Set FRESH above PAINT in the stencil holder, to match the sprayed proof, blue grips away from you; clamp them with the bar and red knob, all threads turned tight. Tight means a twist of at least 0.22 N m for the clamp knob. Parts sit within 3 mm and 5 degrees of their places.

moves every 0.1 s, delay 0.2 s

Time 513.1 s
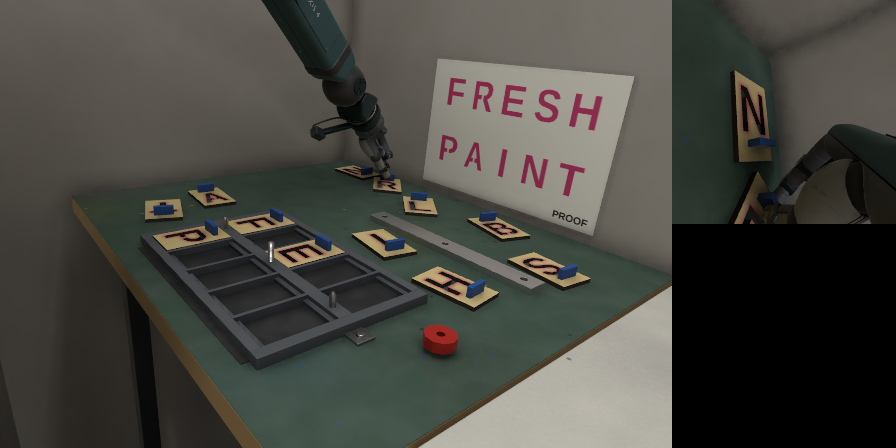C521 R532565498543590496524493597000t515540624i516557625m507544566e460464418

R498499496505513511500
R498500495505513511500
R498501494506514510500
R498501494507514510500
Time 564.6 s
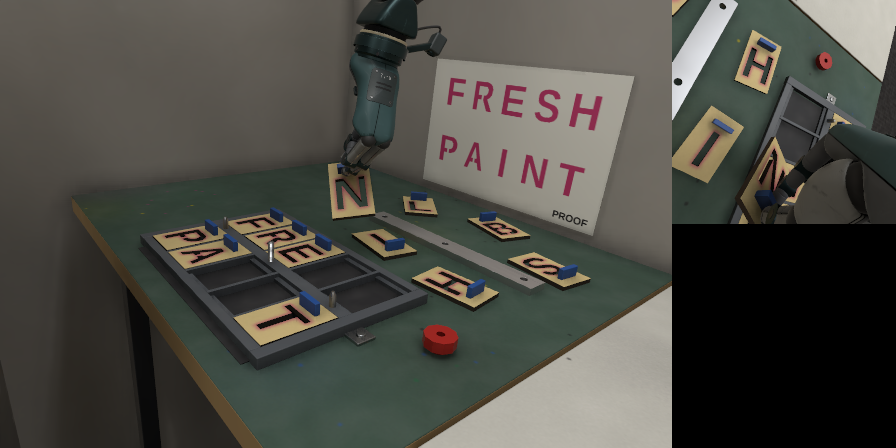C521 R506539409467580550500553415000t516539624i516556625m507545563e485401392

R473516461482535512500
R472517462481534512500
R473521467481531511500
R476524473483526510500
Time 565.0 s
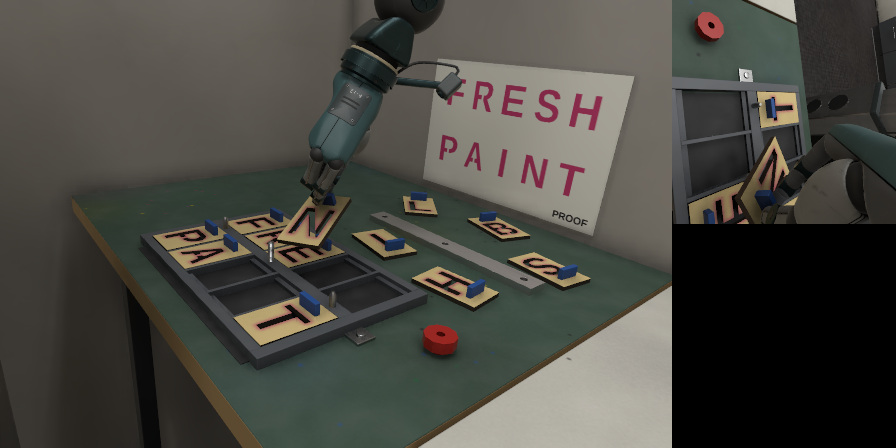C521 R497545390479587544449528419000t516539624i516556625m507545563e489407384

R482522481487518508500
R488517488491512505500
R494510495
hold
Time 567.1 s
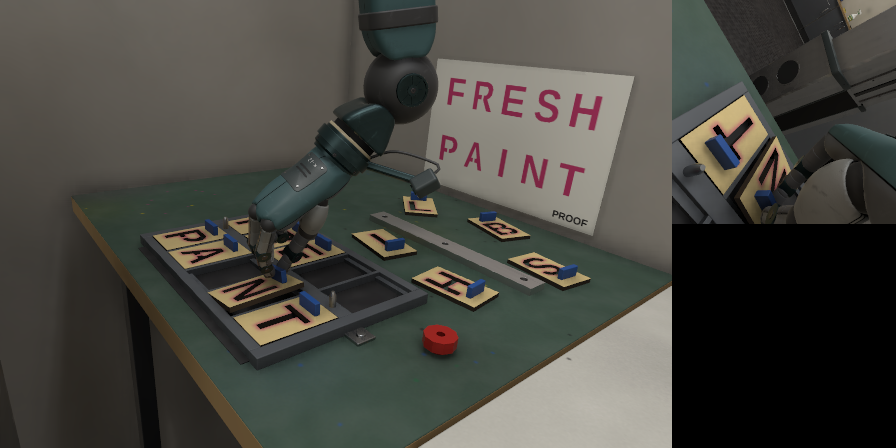C521 R486561375481594528418501443000t516538624i516556625m507545563e494425376

R501503499
R501502499t500509497
R501501499t500507498i501494498
Rt500502499i500498499
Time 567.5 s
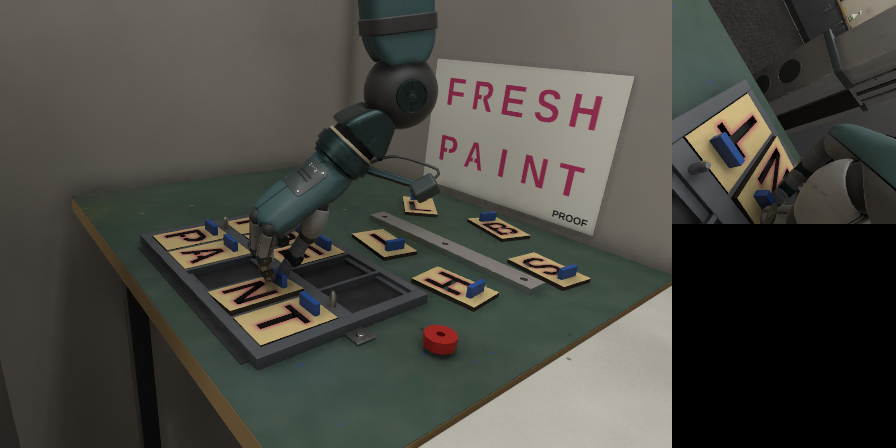C521 R487562375481594528418501443000t516538624i516556625m507545563e494426376

Rt501499500i500501500
Rt501497500i500503500
Rt501497500i500504500
Rt500497500
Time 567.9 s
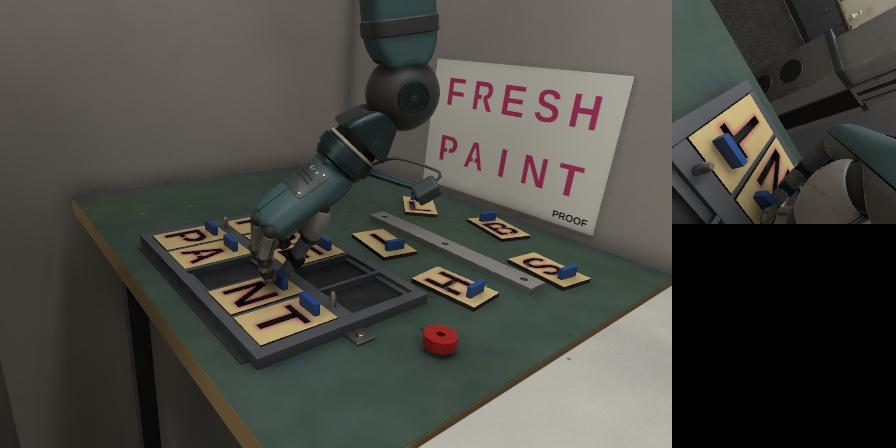C521 R487563375481594529418501443000t516537624i516557625m507545563e494427375

Rt499497500m500500502
Rm500498506
Ri499501500m500499504
Rm499499506
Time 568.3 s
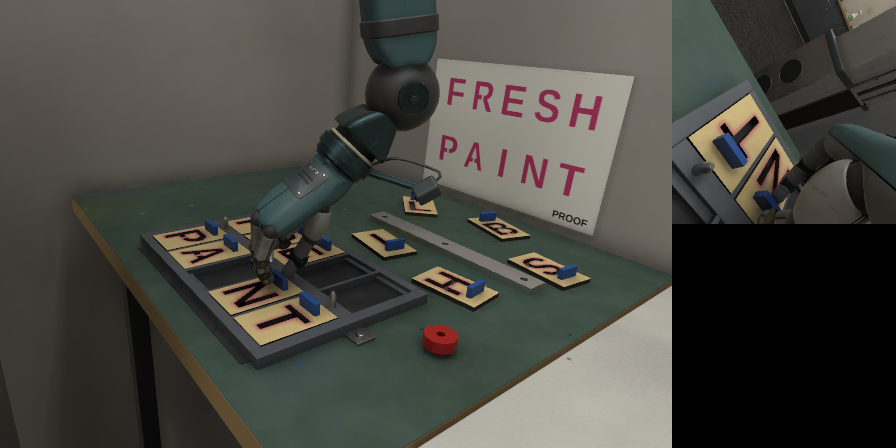C521 R487563375482594529418501443004t516534624i516560625m507545564e494427375

Rm499500505
Rm500500505
Rm500500502
Rm500500502
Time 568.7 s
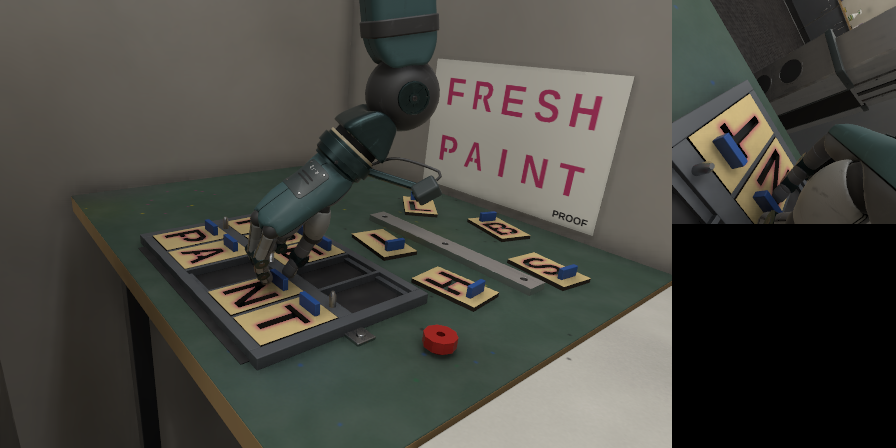C521 R487563375482594529418501443004t516533624i515561625m506543571e494427375

R500497500
R500493500
R500489500
R500488500501499499500t500493500i500506500
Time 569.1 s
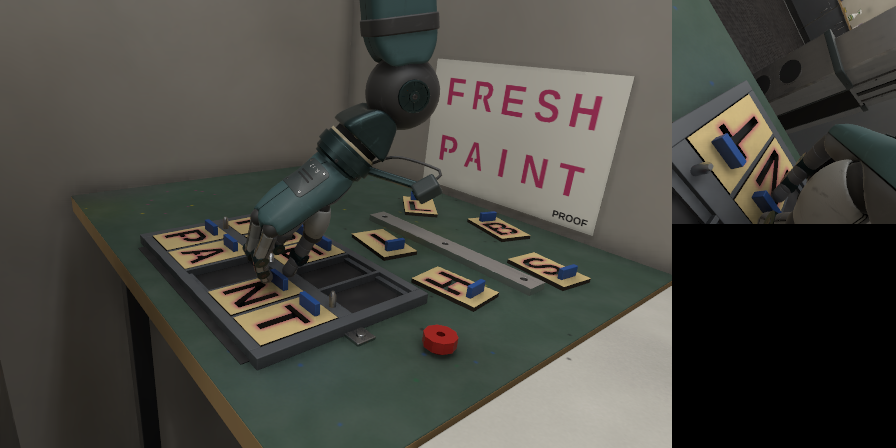C521 R487562375482594529418501443004t516533624i515561625m506543574e494426375

R503490502503497497500t500490500i500509500
R507493505505494494500
R513493509510488489500
R519492513514481483500
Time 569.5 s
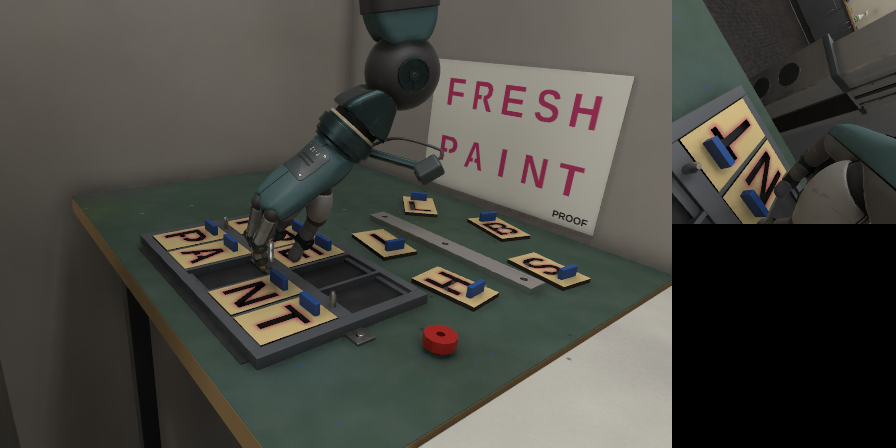C521 R488558376483594531420505441015t516525624i516568625m506544574e494421375

R524494517516476479500
R527498518515472477500
R528501519514470475500
R528502519512470474500
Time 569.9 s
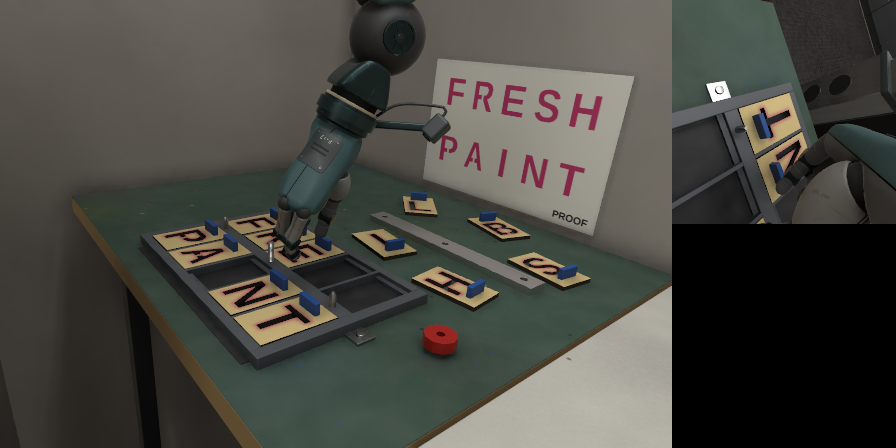C521 R496555383494588546444535425019t516523624i516570625m506544574e492412377

R528502519509469474500
R527502519507469474500
R526502519504469473500
R525502519502469472500
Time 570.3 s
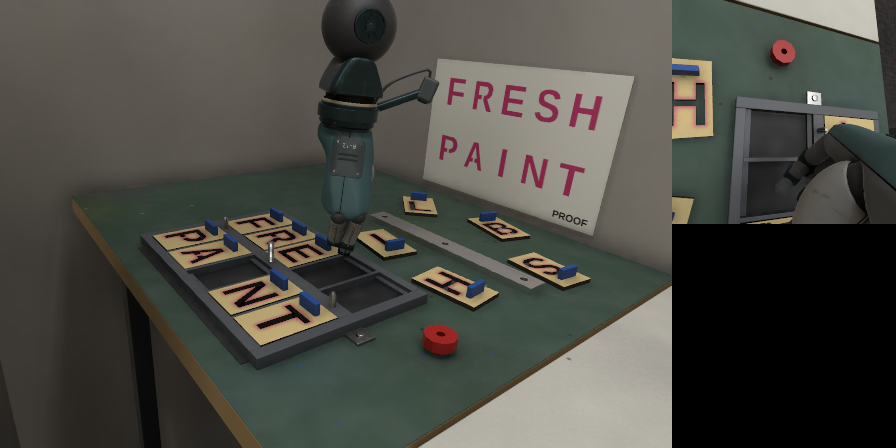C521 R508555392500580560496560420019t516523624i516570625m506544574e491409380

R523503519499469472500
R521505518497470471500
R519505517495472470500
R517505517493473470500
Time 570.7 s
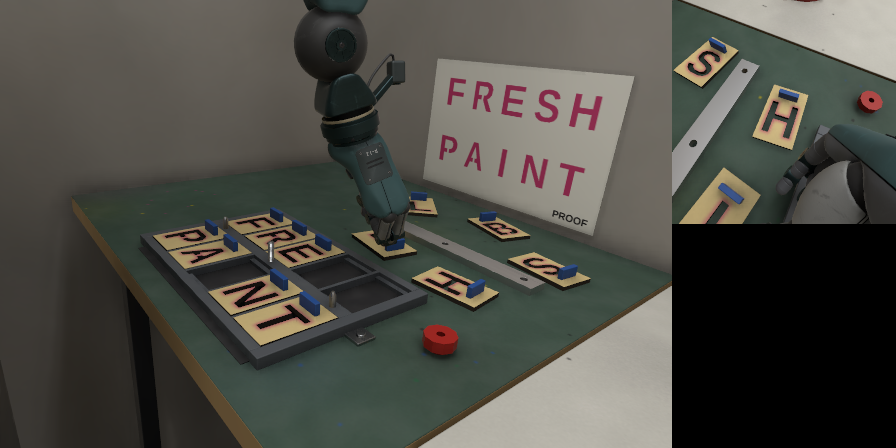C521 R518556400503578563553552433019t516523624i516570625m506544574e491413383

R514505515491476472500
R510505512491480475500
R507504509493486480500
R504503506496492487500
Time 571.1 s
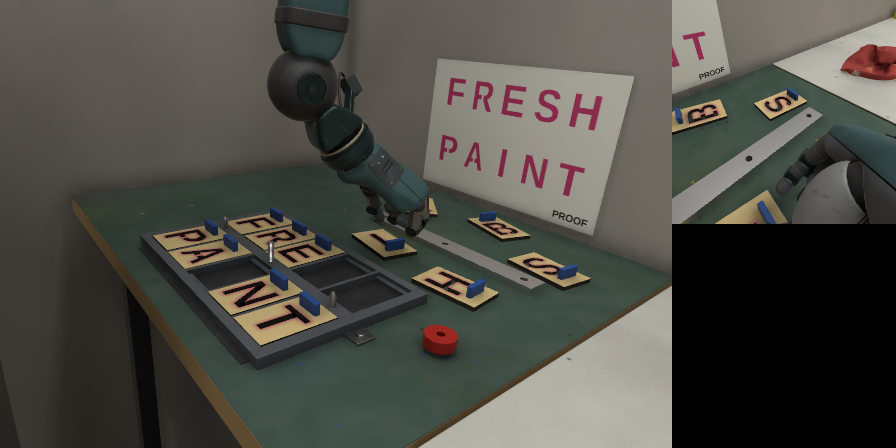C521 R525558406513581558588517457019t516523624i516570625m506544574e491423386

R502501503498496493500
hold
R500500500
hold
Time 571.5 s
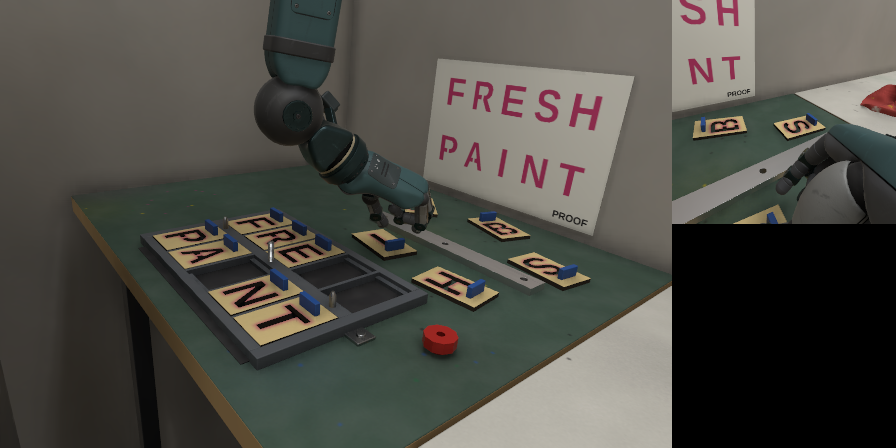C521 R526559408520581555594500467019t516523624i516570625m506544574e491430387

hold
R500503500
R500506500
R499510500
R499513499
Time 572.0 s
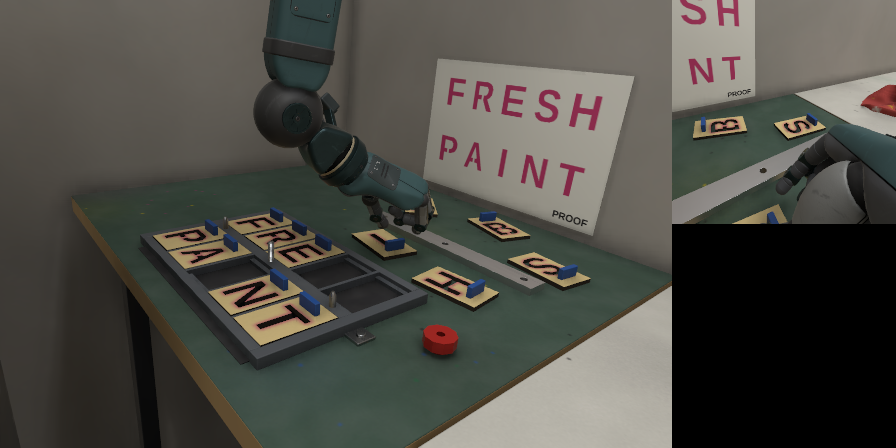C521 R526560408520581555594500467019t516523624i516570625m506544574e491431387

R500512499
R500508499
R500504500
hold
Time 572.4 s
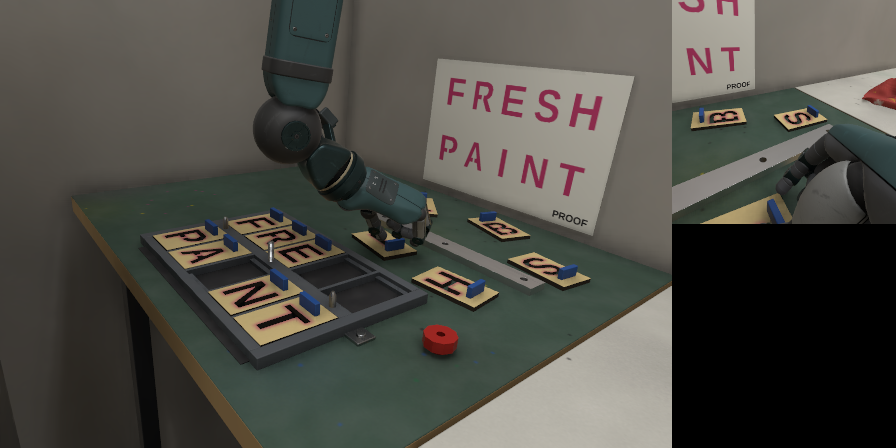C521 R526564408520581555594500466019t516523624i516570625m506544574e490435387

hold
Rt500505500i500496500
hold
Rt500505500i500496500
Rt500504500i500496500
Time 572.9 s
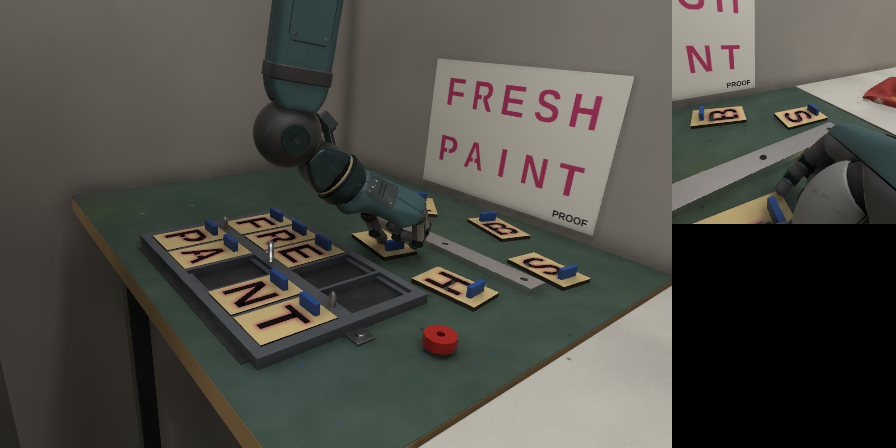C521 R526565408520581555594500466016t516525624i516568625m506544574e490436387

Rt499504500i499496500
Rt500504500i500496500
Rt499504500i500496500
Rt500504500i501495500
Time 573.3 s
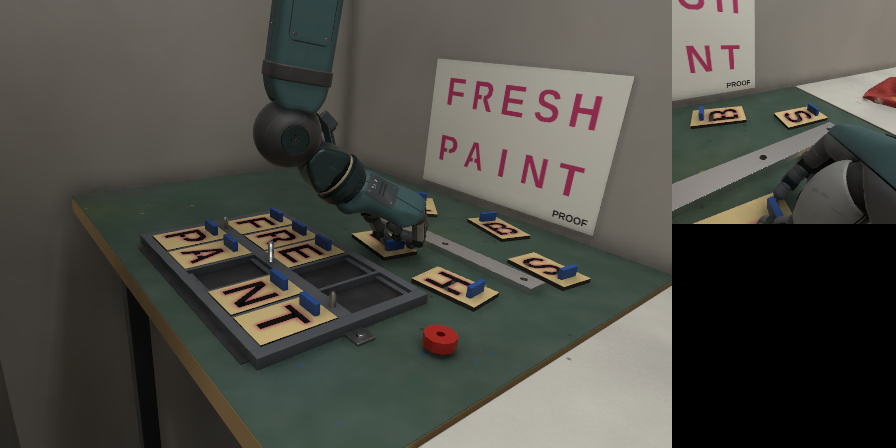C521 R526565408520581555594500466008t515530624i515564625m506544574e490436387

Rt500504500
Rt500499500i501495500
Ri500495500
Rt500503499i500497499
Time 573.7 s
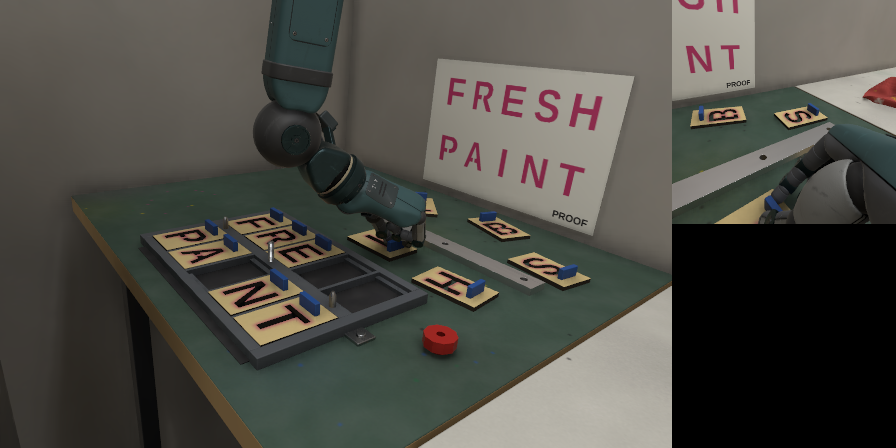C521 R526565408520581555594500466002t515534624i516559626m506544574e490436387

Rt501509498i501495498m500500497
Rt501512497i502492497
R500500500499500501500i501493497m500500497
R502500501495496502500i501492497m500500497
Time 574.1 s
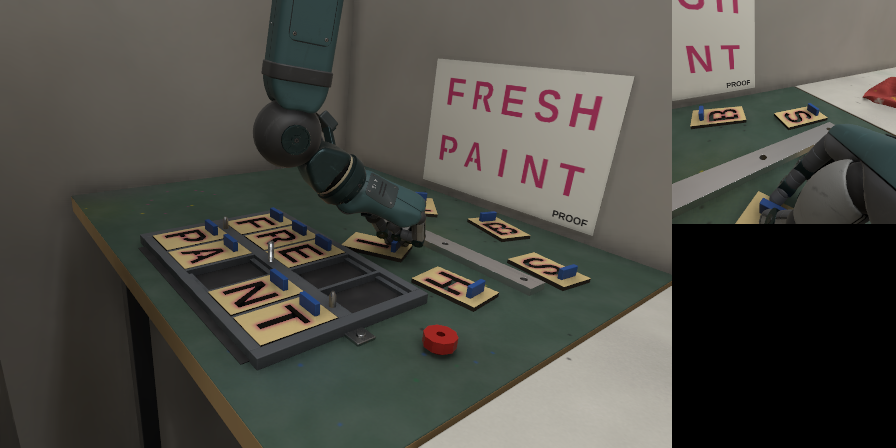C521 R526565408520581555594500466000t515537624i517555625m506544573e490436387

R504499502490492503500m500500497
R505498503487489504500m500500497
R505498503486487504500m500500497
R506498503486486503500
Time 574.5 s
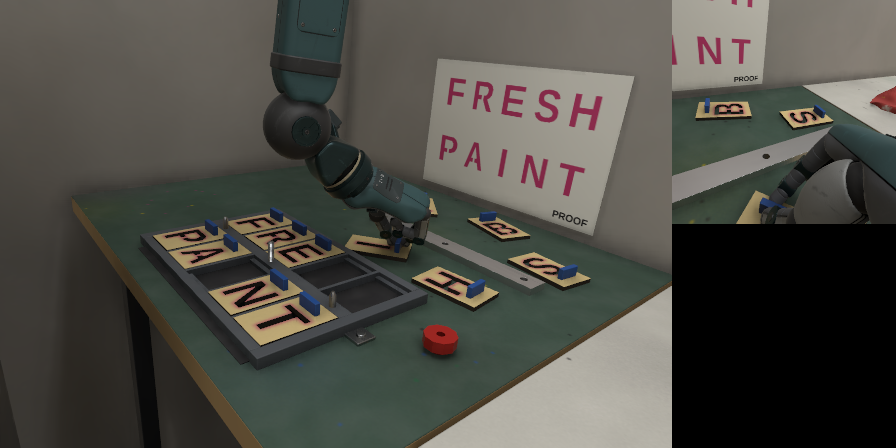C521 R527565409514586549596500473000t515537624i517555625m506544569e490434387

R506499503486486503500m500500497
R506499504487485502500
R505500504487485501500m500500497
R505500504488485500500
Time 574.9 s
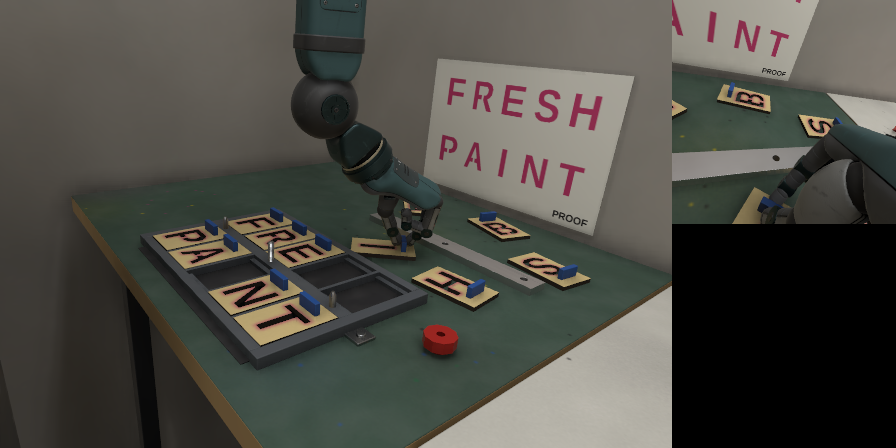C521 R529565409502595532600500493000t515537624i517555625m506544566e490429388

R505499504488485500500
R504500504488484499500m500501499
R505500504488484498500
R504501503489484498500
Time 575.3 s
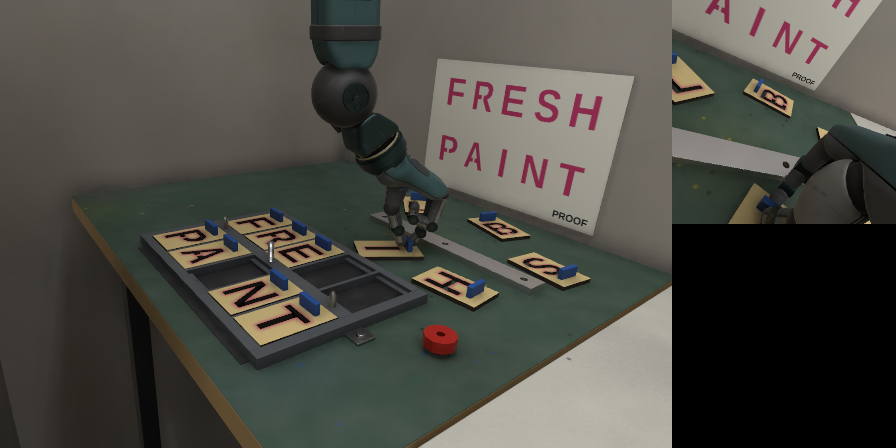C521 R531565410498599515599500515000t515537624i517555625m506544563e490427389

R504501503489484497500
R504501503489484496500
R503501503490484496500
R503501504490484496500
